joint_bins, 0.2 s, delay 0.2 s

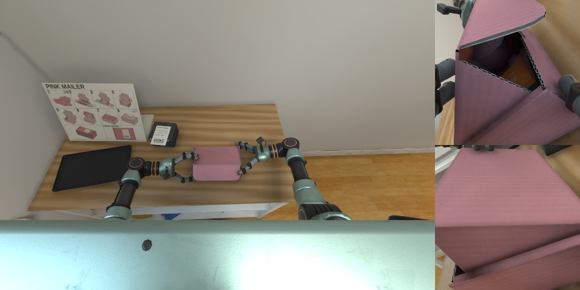R joints 12 9 63 81 -93 7, 446 -86 93, -6 96 -27, 92 -5 -39, 126, tips 0 -94 132, 12 94 135, -12 96 134. L joints -4 13 77 92 -84 -68, 398 102 90, 10 -97 -22, -63 11 -77, 92, tips 0 56 146, 12 -52 147, -12 -54 146. Torso joints 825. Base. Head 0 60. Camera 120 0 770, 50 0 -86, 0 -100 0

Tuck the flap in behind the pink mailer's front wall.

129 128 125 130 127 127 255 128 131 130 128 124 130 128 124 130 128 128 129 128 128 129 182 128 128 128 128 128 128 128 128 128 128 128 128 128 128 128
